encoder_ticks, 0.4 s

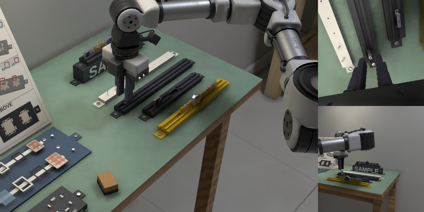R joints 65 98 -85 109 99 -92 -32, 701 -85 875, 0 -1 -100, -97 24 0, 18. Torso joints 547. Camera 227 855 1688, 29 -72 -63, -90 -42 7
2792,3163,1080,3291,3172,996,1685,18,547

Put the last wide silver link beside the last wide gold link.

2793,3157,1071,3295,3162,1003,1687,18,547
